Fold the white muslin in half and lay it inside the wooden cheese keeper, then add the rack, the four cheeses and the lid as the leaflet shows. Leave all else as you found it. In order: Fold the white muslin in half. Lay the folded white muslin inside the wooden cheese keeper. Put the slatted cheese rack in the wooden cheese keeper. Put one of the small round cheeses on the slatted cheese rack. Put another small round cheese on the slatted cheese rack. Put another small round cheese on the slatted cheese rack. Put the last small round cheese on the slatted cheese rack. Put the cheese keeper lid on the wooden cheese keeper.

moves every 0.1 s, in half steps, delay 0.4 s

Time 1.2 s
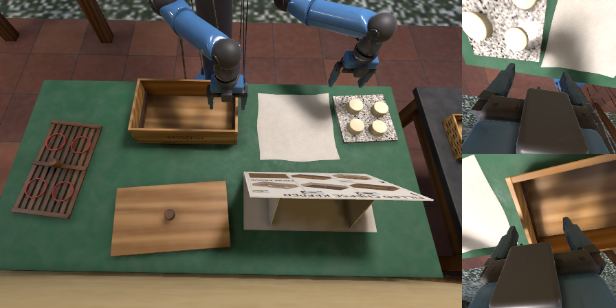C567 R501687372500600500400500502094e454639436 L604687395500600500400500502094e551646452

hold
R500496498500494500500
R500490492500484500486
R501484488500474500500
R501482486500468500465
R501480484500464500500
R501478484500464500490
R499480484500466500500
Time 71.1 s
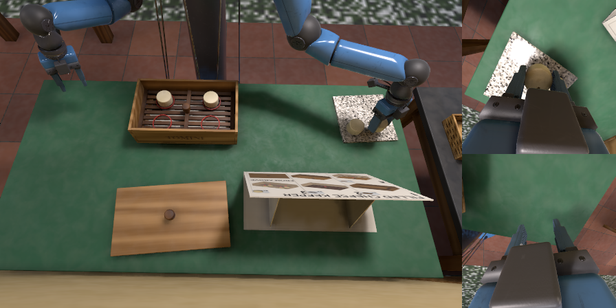C567 R371684389491598485413485453056e415655461 L629698360508598484410500457052e554645407

L396484499502508502500
L394484500502510502500
L394486500500510502500
L394486500500510502500
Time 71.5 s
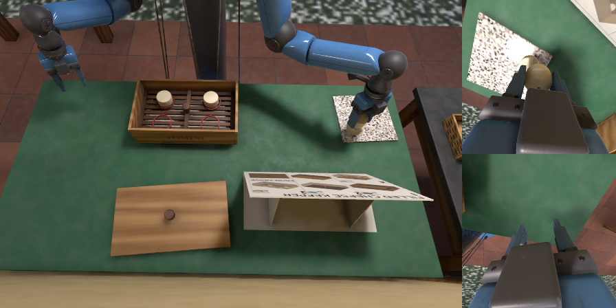C567 R371684389491598485413485453056e415655461 L607692360507599486407501464052e538651412

L396488499502510502500
L395490497502510502500
L393490498502510502500
L394490500500508502500
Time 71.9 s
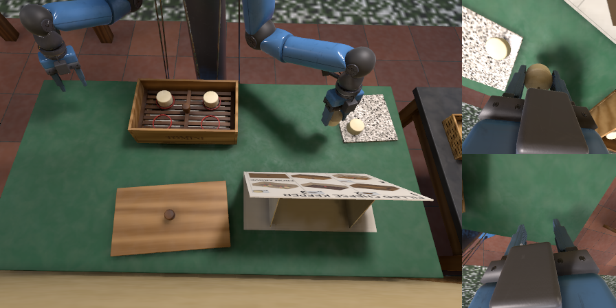C567 R371684389491598485413485453056e415655461 L583688360506599486404501471052e524654420

L394490500500508502500
L394490500500510502500
L394490502500510502500
L394490502500510502500
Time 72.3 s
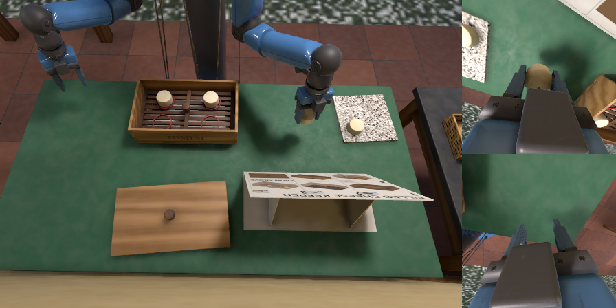C567 R371684389491598485413485453056e415655461 L560686359505599487403502477052e515655429

L394490502500510502500
L393490504498510502500
L393488506498510502500
L393490508496510503500
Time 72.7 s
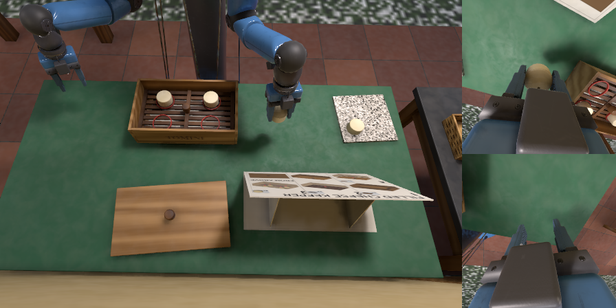C567 R371684389491598485413485453056e415655461 L537684360504599487401502484052e513654438

L394494510496510503500
L396498509496510503500
L400504509496510503500
L409512507498510502500
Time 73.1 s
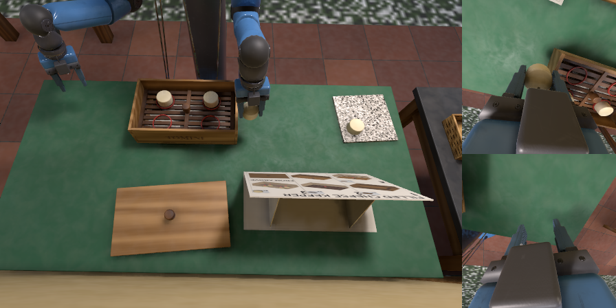C567 R371684389491598485413485453056e415655461 L514681361503599486400502492052e517654443

L429520504498508502500
L449522502498506502500
L472514502500504502500
L490504500500502502500
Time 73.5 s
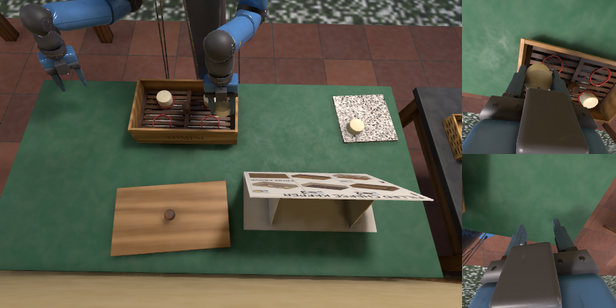C567 R371684389491598485413485453056e415655461 L493682363501599483400501499052e522654441

hold
hold
hold
L500528498
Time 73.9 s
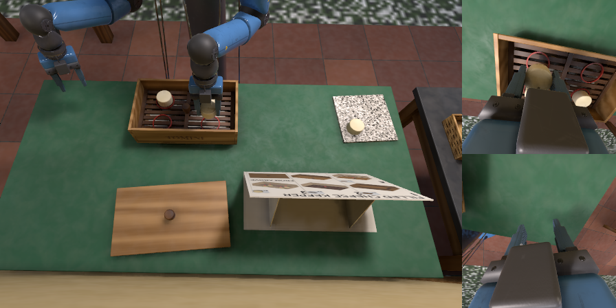C567 R371684389491598485413485453056e415655461 L486685363500598483400500502052e523654439

L499554496
L499560496
L500552498
L500542500
L500530500500500500516
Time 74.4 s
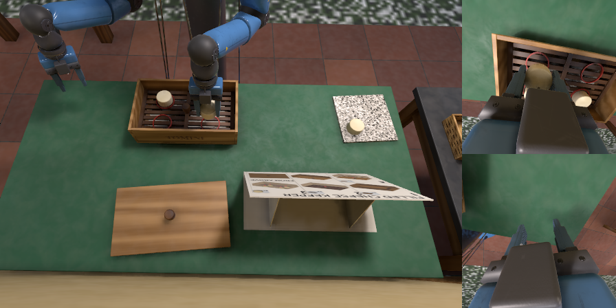C567 R371684389491598485413485453056e415655461 L486689363500599483400500502052e524654441

L500516500
hold
hold
hold
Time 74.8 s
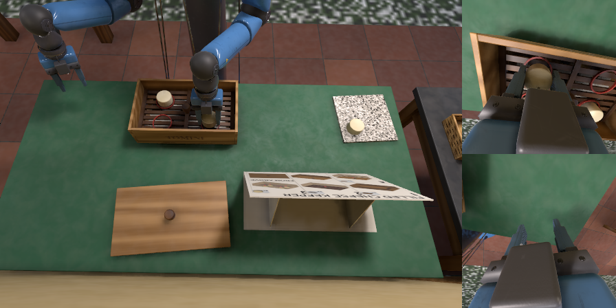C567 R371684389491598485413485453056e415655461 L486700363500599483400500502052e524653442

hold
hold
hold
L500472500
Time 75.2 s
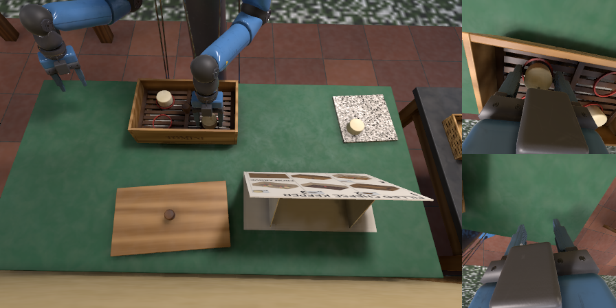C567 R371684389491598485413485453056e415655461 L486701363500599483400500502068e524653442

L504446501
L522438497
L544442495502500502500
L570454494
L588466492504500501500
L598478492
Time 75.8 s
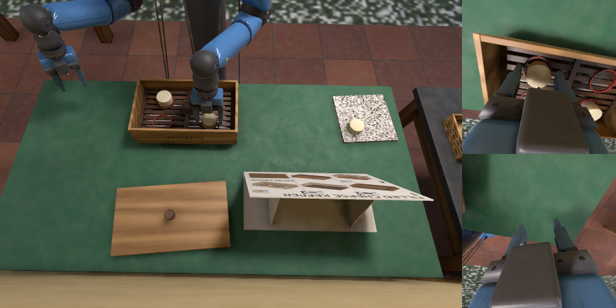C567 R371684389491598485413485453056e415655461 L487694363499598483400500502068e524654442

L602486491504500499500
L603494493
L605498495
L605504494502500498500
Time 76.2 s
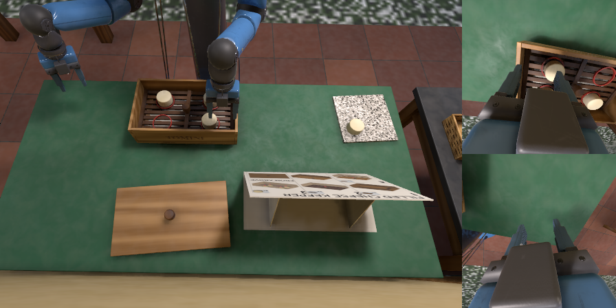C567 R371684389491598485413485453056e415655461 L503684361498599485400498503068e519654444

L605508496501500496500
L604512499
L604514501
L605514503499500496500
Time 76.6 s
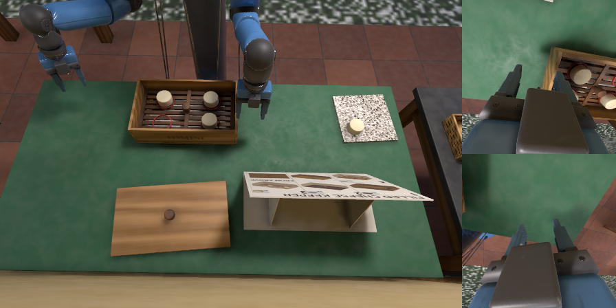C567 R371684389491598485413485453056e415655461 L525683359497599486400498503068e513654440

L605514505
L603514505497498496500
L604514507
L604512507497500496500
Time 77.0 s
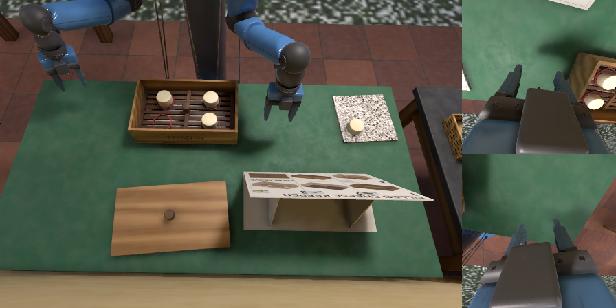C567 R371684389491598485413485453056e415655461 L548686359498599487400499503068e513655432

L604512507
L606512507498500498500
L605512505
L605512505
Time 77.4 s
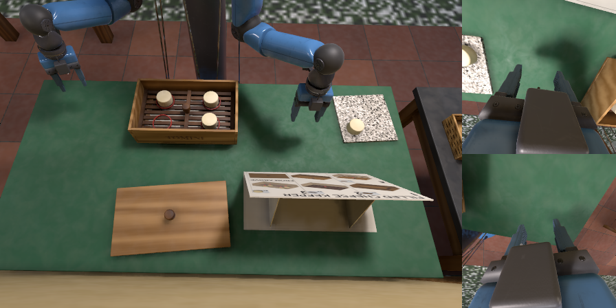C567 R371684389491598485413485453056e415655461 L571689361499599485400500502068e520655424

L603512505
L597516502498500500500
L584520503
L562524501
